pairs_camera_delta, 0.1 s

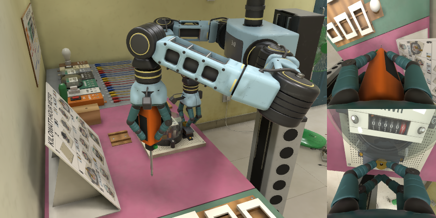R 106 50 1124, 1 89 45, -48 -39 78, 16, tips 18 -16 130, 19 16 131, -19 4 130, -19 -5 130. L -32 54 678, 1 90 45, -100 1 1, 19, tips 19 17 130, 19 -18 130, -19 -17 130, -19 17 130. Base. Camera 612, -1 -89 -45

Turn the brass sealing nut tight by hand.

R: position x=+1 y=-1 z=-1 rotation rx=+0.1 ry=+2.5 rz=+1.2 grip=-15 thumb thumb_x=+0 thumb_y=+31 thumb_z=-18 index index_x=+0 index_y=-45 index_z=-34 middle middle_x=+0 middle_y=-38 middle_z=-34 ring ring_x=+0 ring_y=+38 ring_z=-34 | L: position x=+0 y=-1 z=+0 grip=-15 thumb thumb_x=-1 thumb_y=-27 thumb_z=-14 index index_x=+4 index_y=+43 index_z=-33 middle middle_x=+4 middle_y=+42 middle_z=-31 ring ring_x=+4 ring_y=-43 ring_z=-33 | base forward=+0 left=+0 turn_left=+0.0
